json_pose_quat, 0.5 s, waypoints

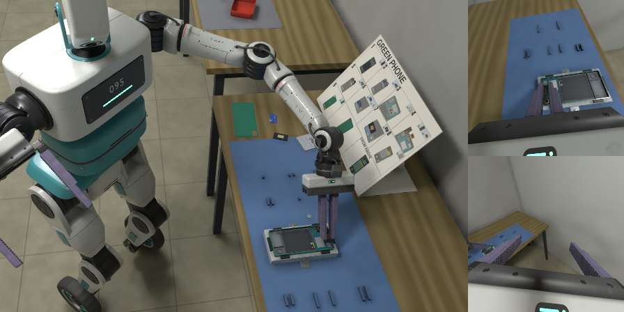R 387 -386 424, 87 -4 -49, -15 -97 -19, 128. L 728 153 49, 43 -44 -79, -71 -70 0, 13. Base. Camera 814 -580 1102, -32 57 -75, 82 57 9
{"right": {"position": [0.387, -0.386, 0.424], "rotation": [0.044, -0.854, 0.112, -0.505], "gripper": 0.128}, "left": {"position": [0.728, 0.153, 0.049], "rotation": [0.127, 0.873, -0.364, 0.299], "gripper": 0.013}, "base": [0.000, 0.000, 0.000]}

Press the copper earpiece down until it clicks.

{"left": {"position": [0.728, 0.152, 0.048], "gripper": 0.000}}
